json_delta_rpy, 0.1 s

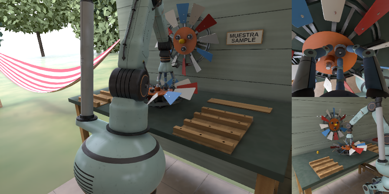R 403 153 110, 0 0 -100, -77 -64 0, 41, tips 0 -31 148, 24 14 147, -24 13 147. Base. Camera -472 -474 390, 70 64 -31, 66 -75 -6

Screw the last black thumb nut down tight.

{"arm": {"position": {"x": 0.4, "y": -0.1, "z": 2.0}, "rotation": {"roll": -0.1, "pitch": 0.0, "yaw": 11.8}, "grip": 0.25}}
